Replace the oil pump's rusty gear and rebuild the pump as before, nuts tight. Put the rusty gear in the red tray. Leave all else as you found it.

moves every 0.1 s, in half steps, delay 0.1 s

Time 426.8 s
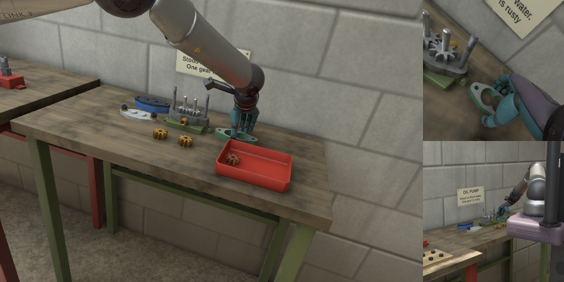C529 R532595437500600500526500597068t515505624i521589625m504589625r487589622l473590609e468502361

Rt500505500i500495500m500495500r500496500l499501499
Rt500505500i500495500m500495500r500495500l499503498
Ri500495500m500495500l499503498
Rt500508500m500498500r500494500l499508498
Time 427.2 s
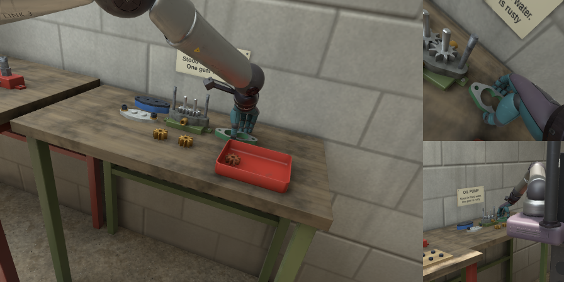C529 R532595437500600500526500597056t515512624i521583625m504582626r487584622l473582611e468502361

Rt502528495i499486498m500493498l499507498
Rt504545486i499477496m500488497l499505499
Rt505549482i499473494m500486496r500493498
Rt505549481i499471494m500483496r500492498l500498501
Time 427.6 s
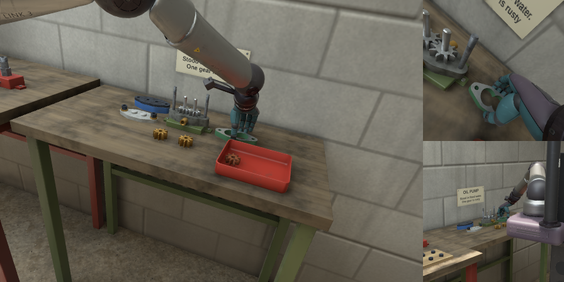C529 R532595437500600500526500597052t515514624i521582625m504581625r487580622l472589609e468502360

R497496499t504549481i499470493
Ri500470493r501493499l500499500
hold
hold
